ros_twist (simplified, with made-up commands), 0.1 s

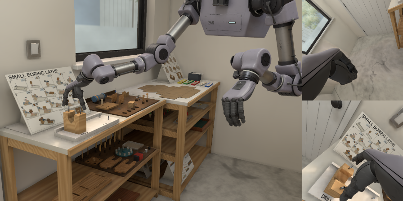R 649 -325 144, -2 -2 -100, 46 -89 1, 96, tips 15 -10 124, 26 103 125, 5 104 125, -11 40 66, -27 38 59. L 346 322 213, -3 16 -99, -100 5 4, 0, tips 15 -41 124, 21 -51 125, 5 -50 125, -11 -51 122, -29 -52 109. Base. Camera 1068 859 493, -56 -79 -25, -82 57 4

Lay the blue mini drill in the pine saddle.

right_twist: {linear: {x: -0.093, y: -0.140, z: 0.109}, angular: {x: 0.00, y: 0.00, z: 0.00}}
right_gripper: {position: 0.084}
right_thumb: {thumb_x: 0.000, thumb_y: 0.036, thumb_z: 0.002}
right_index: {index_x: -0.010, index_y: -0.035, index_z: -0.008}
right_middle: {middle_x: 0.000, middle_y: -0.032, middle_z: 0.000}
right_ring: {ring_x: 0.000, ring_y: 0.000, ring_z: 0.000}
right_little: {little_x: 0.000, little_y: 0.000, little_z: 0.000}
left_twist: {linear: {x: 0.000, y: 0.000, z: 0.000}, angular: {x: 0.00, y: 0.00, z: 0.00}}
left_gripper: {position: 0.000}
left_thumb: {thumb_x: 0.000, thumb_y: 0.000, thumb_z: 0.000}
left_index: {index_x: 0.000, index_y: 0.000, index_z: 0.000}
left_middle: {middle_x: 0.000, middle_y: 0.000, middle_z: 0.000}
left_ring: {ring_x: 0.000, ring_y: 0.000, ring_z: 0.000}
left_little: {little_x: 0.000, little_y: 0.000, little_z: 0.000}
cmd_vel: {linear: {x: 0.000, y: 0.000}, angular: {z: 0.00}}
